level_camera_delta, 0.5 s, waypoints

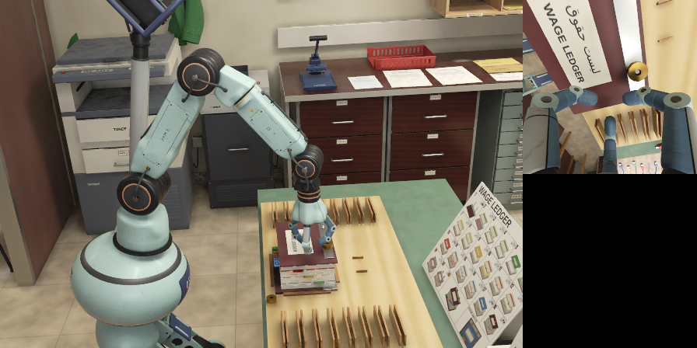R 84 915 1426, 1 100 1, 72 0 -70, 39, tips 0 -27 132, 24 14 133, -24 14 133. Base. Camera 1058, -2 44 90, 100 5 0

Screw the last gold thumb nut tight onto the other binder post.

R459500474499433500501t500500500i500500500m500500500
